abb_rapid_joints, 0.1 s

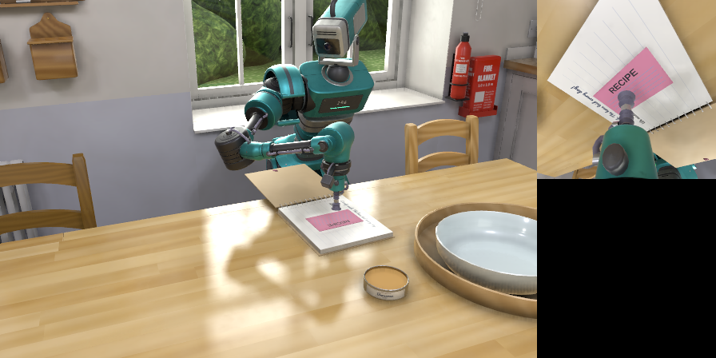R joints 101 45 -59 91 -107 102 65, 492 -192 55, 5 0 -100, -44 -90 -2, 40. Torso joints 300. Camera 1495 -712 606, -87 30 -38, 33 94 -2
MoveAbsJ [100.7,45.5,-58.9,91.0,-107.4,102.3,64.9], vmax, fine, tool0;
g_MoveTo 40.0;
Set_torso [299.7];

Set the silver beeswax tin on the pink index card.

MoveAbsJ [103.0,45.8,-57.8,92.1,-110.7,99.9,64.5], vmax, fine, tool0;
